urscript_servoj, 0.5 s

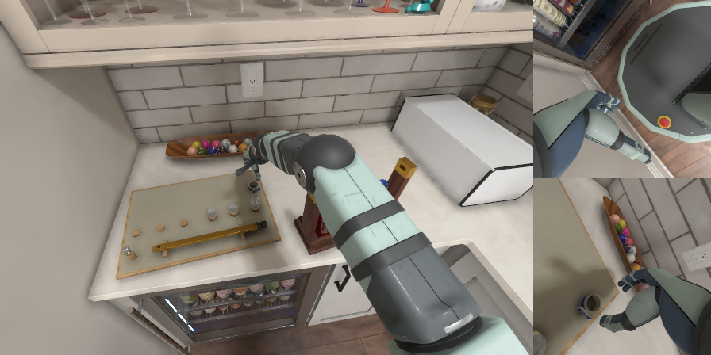R joints 109 -8 -2 55 -2 -16 -4, 709 -133 1002, 2 -10 -100, 98 21 0, 56, tips 12 5 104, 20 73 105, 5 73 105, -8 34 55. L joints 16 -2 -2 34 1 18 3, 27 189 480, -61 0 -79, -79 0 61, 81, tips 13 10 103, 18 -89 104, 3 -89 105, -11 -90 102. Torso joints 827. Base. Head -15 45. Camera 133 -21 1562, 68 -19 -71, -26 -96 0
servoj([1.9105, -0.1418, -0.0336, 0.9643, -0.0404, -0.2854, -0.0717]) # right
rq_move(79) # right
set_thumb([0.012, 0.005, 0.104]) # right
set_index([0.020, 0.073, 0.105]) # right
set_middle([0.005, 0.073, 0.105]) # right
set_ring([-0.008, 0.034, 0.055]) # right
servoj([0.2739, -0.0326, -0.0287, 0.6012, 0.0259, 0.3220, 0.0459]) # left
rq_move(0) # left
set_thumb([0.013, 0.010, 0.103]) # left
set_index([0.018, -0.089, 0.104]) # left
set_middle([0.003, -0.089, 0.105]) # left
set_ring([-0.011, -0.090, 0.102]) # left
set_torso([0.827])
set_base([0.000, 0.000, 0.0000])
set_head([-0.2671, 0.7855])

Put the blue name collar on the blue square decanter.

servoj([1.8087, -0.1356, -0.0439, 0.9208, -0.0698, -0.2283, -0.1124]) # right
rq_move(78) # right
set_middle([0.005, 0.074, 0.105]) # right
set_ring([-0.008, 0.034, 0.056]) # right
set_base([0.000, 0.000, 0.0001])
